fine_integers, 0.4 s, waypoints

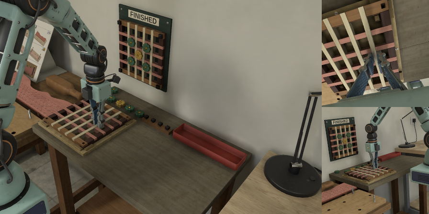R 450 98 36, -1 0 -100, -1 -100 0, 11. Base. Camera -151 -636 725, 67 50 -55, 62 -78 5
44992,9775,3630,31376,-119,-79,1087,0,0,0

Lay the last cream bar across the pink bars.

44908,9720,3531,31373,-122,-69,2587,17,22,0
